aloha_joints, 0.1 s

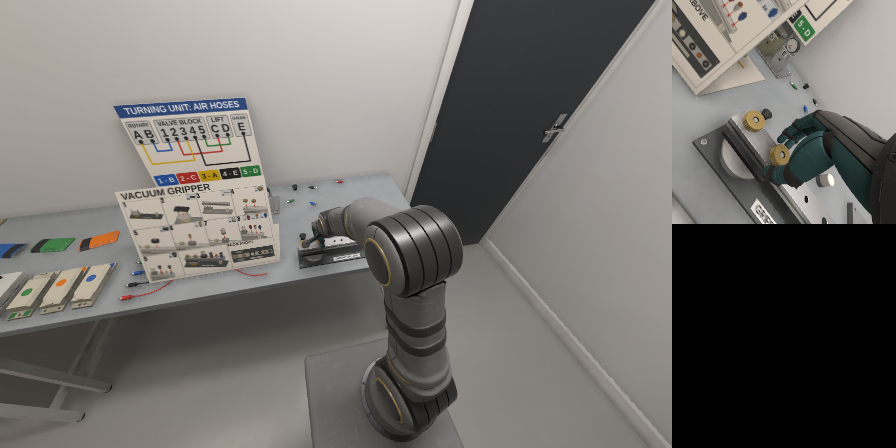R joints -17 15 -6 119 0 10 1, 501 94 931, -1 -1 -100, 99 16 -1, 36, tips 13 15 104, 18 64 105, 3 64 105. Torso joints 545. Base. Camera 18 142 1518, 68 -15 -72, -21 -98 0
[-0.291, 0.255, -0.110, 2.081, 0.008, 0.169, 0.025, 0.45, 0.013, 0.015, 0.104, 0.018, 0.064, 0.105, 0.003, 0.064, 0.105, 0.545, 0.000, 0.000, 0.000]

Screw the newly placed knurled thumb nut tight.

[0.332, 0.311, 0.467, 2.037, 0.419, 0.247, -0.783, 0.45, 0.013, 0.015, 0.104, 0.018, 0.064, 0.105, 0.003, 0.064, 0.104, 0.545, 0.000, 0.000, 0.000]
